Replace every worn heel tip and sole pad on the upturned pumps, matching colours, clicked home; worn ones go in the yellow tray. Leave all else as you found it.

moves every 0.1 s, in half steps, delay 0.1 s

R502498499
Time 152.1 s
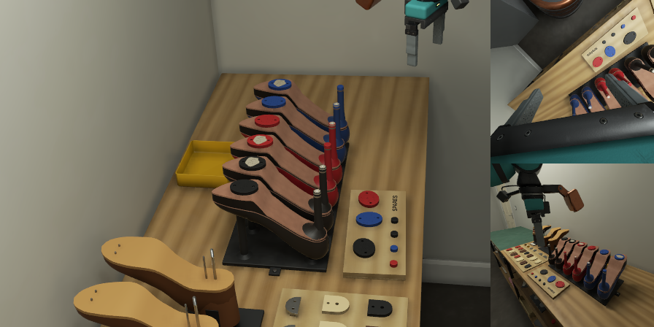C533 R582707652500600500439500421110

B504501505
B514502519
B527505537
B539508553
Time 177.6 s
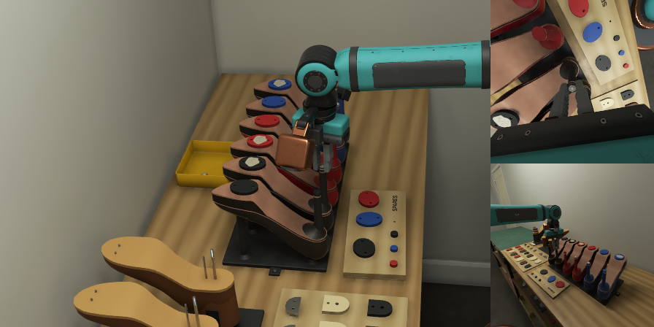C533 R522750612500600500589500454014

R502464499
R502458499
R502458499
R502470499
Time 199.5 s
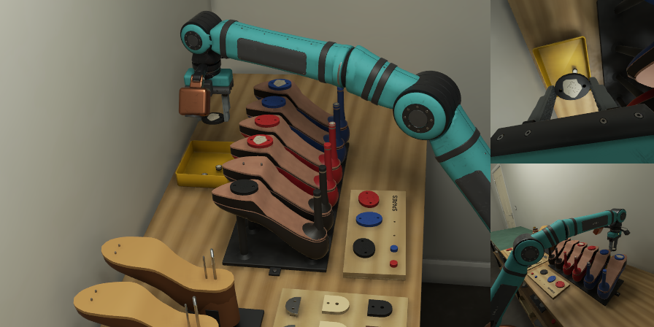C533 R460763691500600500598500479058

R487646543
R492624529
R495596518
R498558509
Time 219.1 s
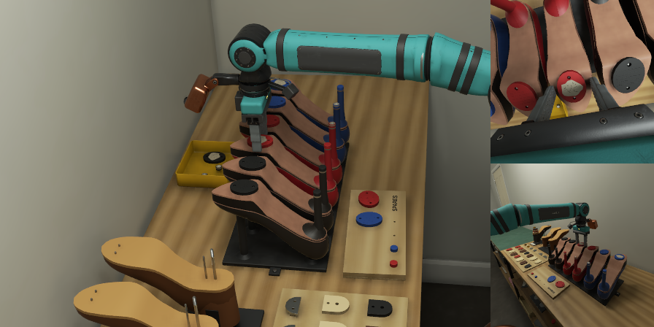C533 R489749642500600500479500402060

R502498499500500500460
R502498499500500500490
R502496499500500500490
R501490498500500500490
R501480498
R501470498
R501458498
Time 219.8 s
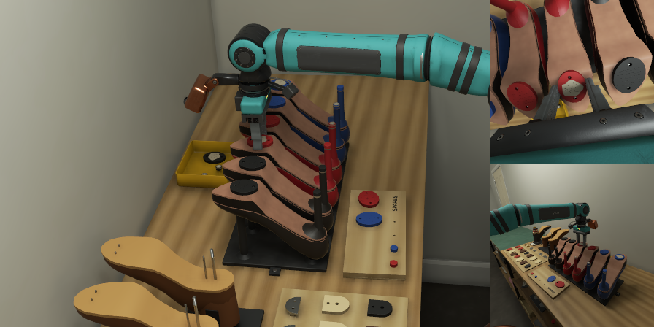C533 R489749642501600500479500402046

R501452498
R502464499
hold
hold
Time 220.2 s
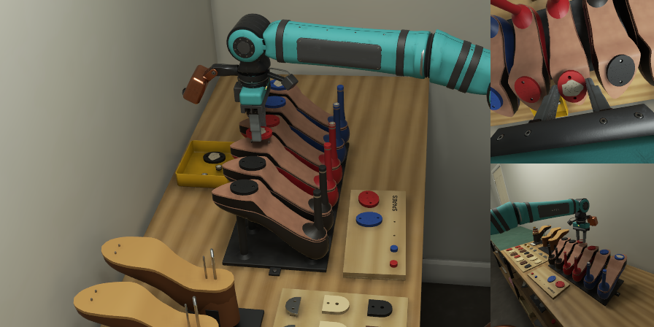C533 R489743642500600500479500402046

R502492499
hold
hold
hold
hold
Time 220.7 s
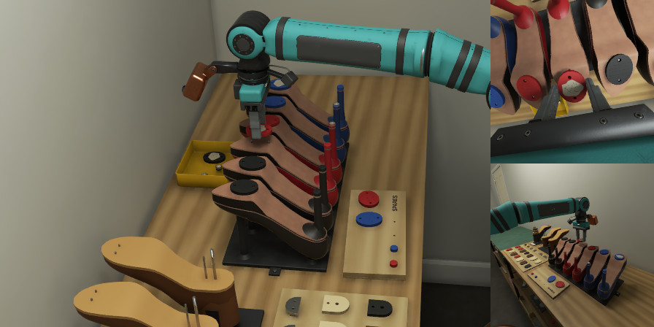C533 R489742642500600500479500402046

hold
R502498501
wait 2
R493494519500486500500
R480488539500470500500
R464484564500450500500
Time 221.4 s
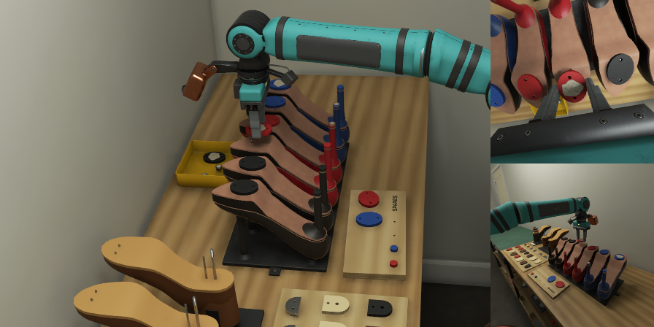C533 R488741644500600500485500401046

R453482584498434501500
R446482596500424500500
R443486601500420500500
R441492603500418500500
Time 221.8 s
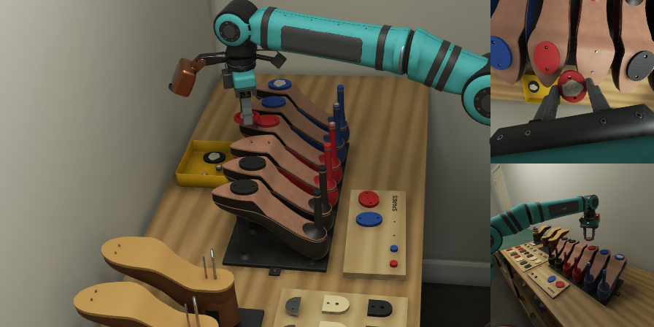C533 R481739655500600500516500401046

R441498603500418500500
R441508603500418500500
R441522603500418500500
R443550601500418500500
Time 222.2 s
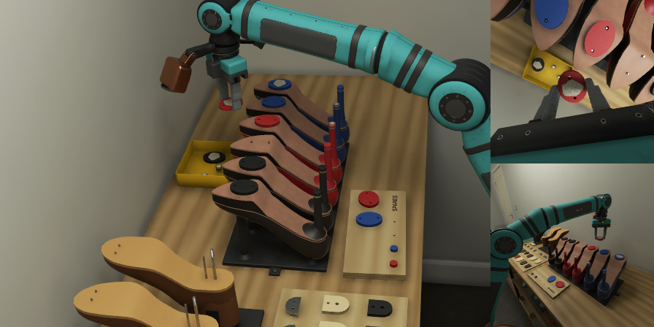C533 R472739671500600500557500418046

R444578598500420500500
R450610591500428500500
R455634579500436500500
R462650566500446500500
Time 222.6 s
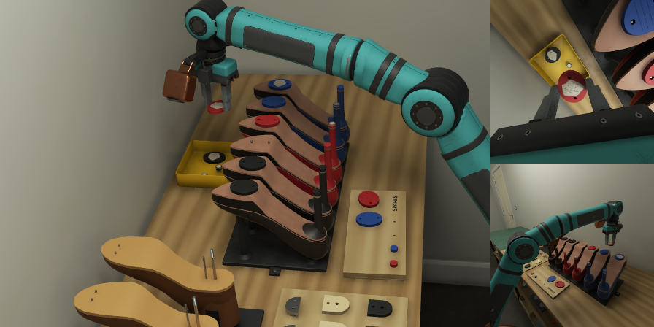C533 R463752686500600500585500447046

R468658557500452500500
R473658545501462502500
R479648537501468502500
R485626527501478502500
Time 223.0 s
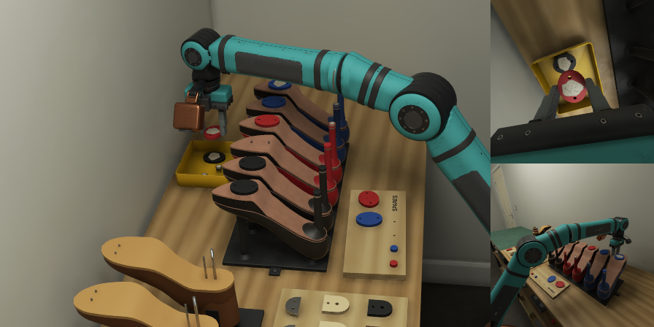C533 R458776696500600499596500470046

R490598517502484499500
R496560509
R499530502
hold
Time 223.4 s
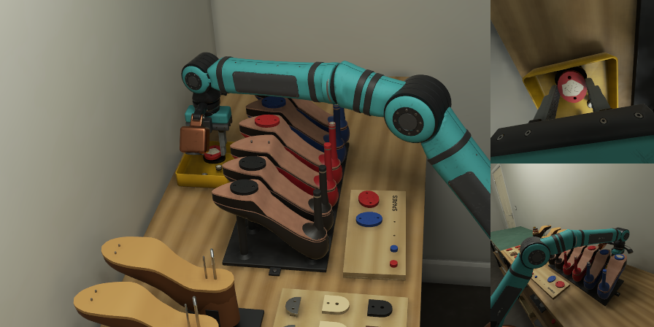C533 R456791699500600500598500479046

hold
hold
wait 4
R501496496
hold
